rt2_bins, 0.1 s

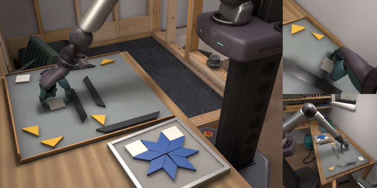R 700 -48 25, 0 0 -100, 100 4 0, 39, tips 15 10 125, 15 83 125, 7 44 74, -9 40 66, -21 39 60. Base. Camera 794 858 650, -34 -75 -57, -91 41 0

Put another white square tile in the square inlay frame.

0 128 128 128 128 128 128 176 128 136 128 128 120 128 128 128 128 128 128 128 128 128 128 128 128 128
